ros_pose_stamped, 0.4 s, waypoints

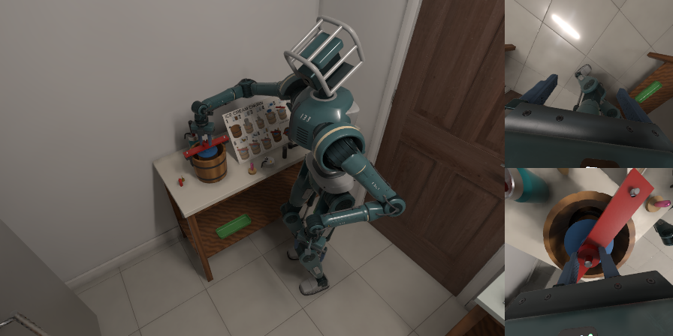R 510 -321 975, 1 0 -100, -92 40 -1, 37. L 160 302 753, 3 -2 -100, 69 -72 4, 110. Base. Camera 500 973 1939, -13 -73 -68, -97 22 -6
right_pose: {position: {x: 0.5096, y: -0.3214, z: 0.9746}, orientation: {x: -0.549, y: 0.836, z: -0.004, w: 0.005}}
right_gripper: {position: 0.0365}
left_pose: {position: {x: 0.1595, y: 0.3018, z: 0.7528}, orientation: {x: 0.928, y: 0.372, z: 0.009, w: 0.017}}
left_gripper: {position: 0.1100}
base: {forward: 0.0000, left: 0.0000, turn_left: 0.000}

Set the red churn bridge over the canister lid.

right_pose: {position: {x: 0.5097, y: -0.3214, z: 0.9672}, orientation: {x: -0.549, y: 0.836, z: -0.005, w: 0.005}}
right_gripper: {position: 0.0555}
left_pose: {position: {x: 0.1594, y: 0.3020, z: 0.7528}, orientation: {x: 0.928, y: 0.372, z: 0.009, w: 0.017}}
